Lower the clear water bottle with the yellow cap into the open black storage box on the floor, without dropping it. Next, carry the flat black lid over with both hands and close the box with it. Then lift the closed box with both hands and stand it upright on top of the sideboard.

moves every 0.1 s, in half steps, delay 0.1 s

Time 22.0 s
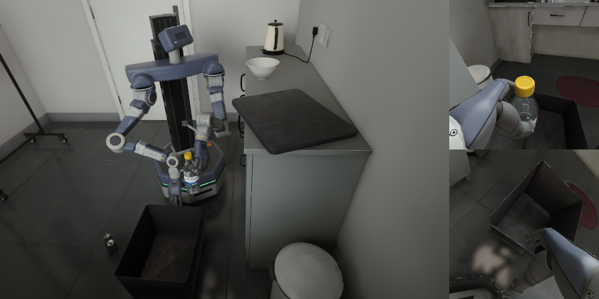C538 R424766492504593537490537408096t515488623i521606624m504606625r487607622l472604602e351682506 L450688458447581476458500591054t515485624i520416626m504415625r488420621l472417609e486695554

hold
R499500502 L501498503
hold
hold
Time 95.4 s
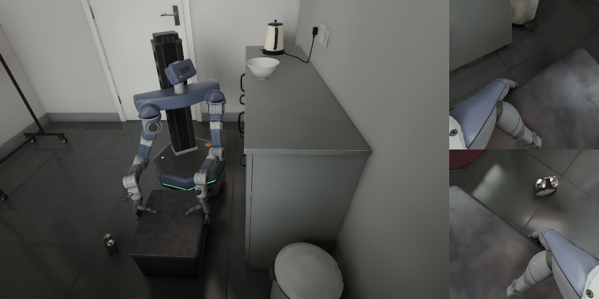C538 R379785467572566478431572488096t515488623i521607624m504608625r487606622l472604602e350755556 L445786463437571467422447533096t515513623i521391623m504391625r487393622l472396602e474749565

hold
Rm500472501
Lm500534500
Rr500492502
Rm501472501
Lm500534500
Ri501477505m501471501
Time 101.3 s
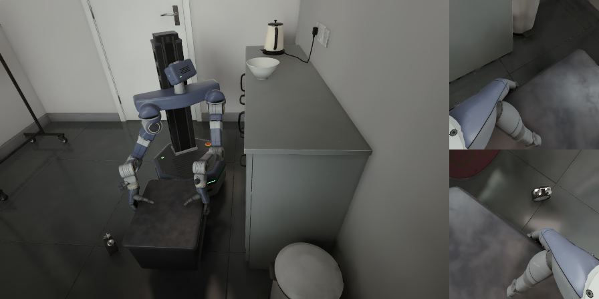C538 R379765467572565477431572489096t515488623i521606624m504607625r487607622l472604602e342749547 L445767463437570467422446533096t515510623i521391623m504391624r487393621l472396602e474746560

R546482503r500497500e512490502 L451478505e494482499
R546474503e514486503 L451470505e491476500
R546470503e514480503 L451466505e491470500
R546464503e514472503 L451458505e491464500
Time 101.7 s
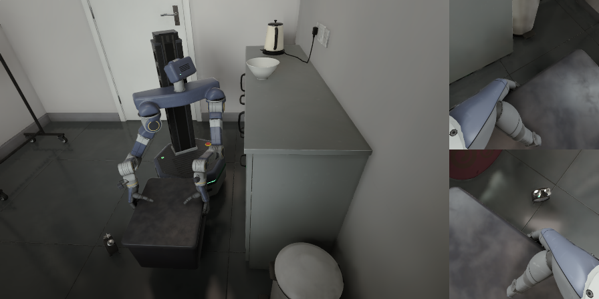C538 R379760467572566477431572489096t515488623i521606624m504607625r487607621l472604602e341744547 L445762463437570467422446533096t516510623i521391623m504391624r487393621l472396602e475740560

R546458503r500498501e513468501 L451452505e491458500
R546452503m501468501e513466498 L451448505r500514504e490456497
R545446502e510464494 L451442505t498497501e490456497
R545450502e513466498 L451448505e490458497
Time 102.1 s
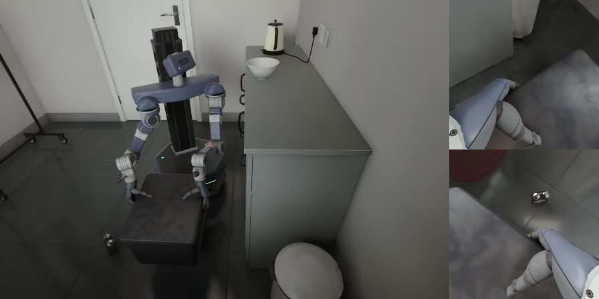C538 R379749467572565477431572489096t515488623i521606624m504607625r487607622l472604602e341735547 L445751463437570467422446533096t515511623i521391623m504391624r487393622l472396602e475731559

R546456503e513468501 L451452505e489458499
R546460503e514470503 L451454505t499497500r501514503e491458500
R546458503e515468502 L451454505t499497500e491458500
R546458503e515468502 L451454505e491458500
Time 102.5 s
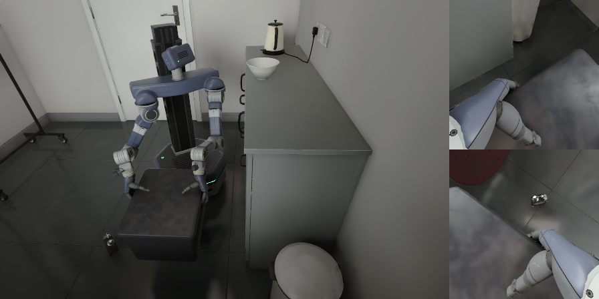C538 R379740467572565477431572489096t515488623i521606624m504607625r487607622l472604602e341726546 L445742463437570467422446533096t515510623i521391623m504391624r487393622l472396602e475722559

R546456503e513468501 L451454505t499496501r501514502e491458500
R546456503e513468501 L451452505e489458499
R546458503e513468501 L451454505e489458499
R546460503e514470503 L451456505e491460500
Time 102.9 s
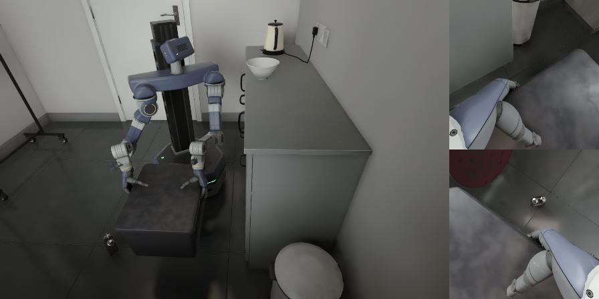C538 R379731467572565477431572489096t515488623i521606624m504607625r487607622l472604602e341716546 L445733463437570467422446533096t516511623i521391623m504391624r488393621l472396602e474713559

R546458503e513470501 L451454505e491460500
R546458503e513470501 L451454505e489460499
R546458503e513470501 L451454505e491460500
R546460503i500474505e514470503 L451456505t498497501e491460500
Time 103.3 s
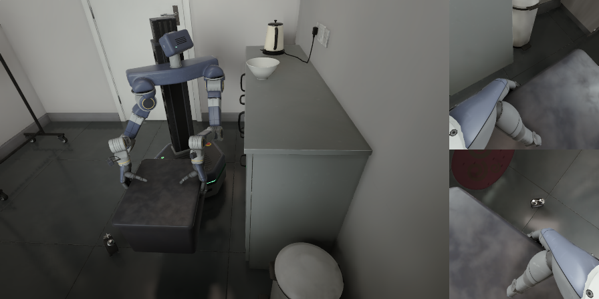C538 R379722467572565477431572489096t515488623i521606624m504607625r487607622l472604602e341708546 L445724463437570467422446533096t516510623i521391623m504391624r488393621l472396602e474704559

R546460503e514470503 L451456505e491460500
R545460505e514470503 L451456505e491460500
R545460505e514470503 L451456505t498497500e491460500
R546460503e515470502 L451456505e491460500
